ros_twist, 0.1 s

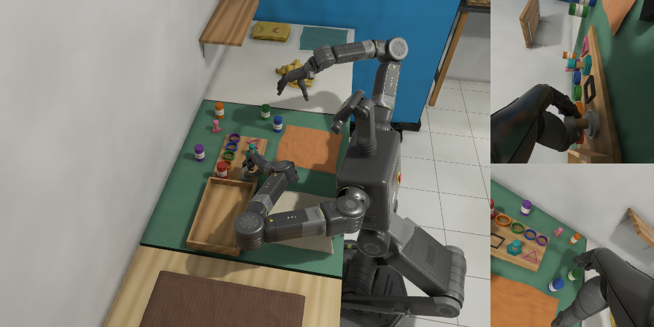R 434 -257 249, 0 0 -100, 100 0 0, 96, tips 15 -12 123, 21 106 124, 4 106 125, -13 107 122, -28 104 102. L 517 44 53, 69 19 -70, -49 84 -25, 14, tips 15 -31 124, 24 -57 125, 6 -63 124, -10 -43 56, -22 -42 51. Base. Camera 33 1166 1327, 28 -65 -71, -92 -39 -1

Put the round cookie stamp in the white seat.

right_twist: {linear: {x: 0.000, y: 0.000, z: 0.000}, angular: {x: 0.00, y: 0.00, z: 0.00}}
right_gripper: {position: 0.096}
right_thumb: {thumb_x: 0.000, thumb_y: 0.000, thumb_z: 0.000}
right_index: {index_x: 0.000, index_y: 0.000, index_z: 0.000}
right_middle: {middle_x: 0.000, middle_y: 0.000, middle_z: 0.000}
right_ring: {ring_x: 0.000, ring_y: 0.000, ring_z: 0.000}
right_little: {little_x: 0.000, little_y: 0.000, little_z: 0.000}
left_twist: {linear: {x: 0.000, y: 0.000, z: -0.011}, angular: {x: 0.00, y: 0.00, z: 0.00}}
left_gripper: {position: 0.000}
left_thumb: {thumb_x: 0.009, thumb_y: 0.070, thumb_z: 0.020}
left_index: {index_x: 0.010, index_y: -0.039, index_z: 0.010}
left_middle: {middle_x: -0.009, middle_y: -0.040, middle_z: 0.020}
left_ring: {ring_x: 0.000, ring_y: 0.000, ring_z: 0.000}
left_little: {little_x: 0.000, little_y: 0.000, little_z: 0.000}
cmd_vel: {linear: {x: 0.000, y: 0.000}, angular: {z: 0.00}}
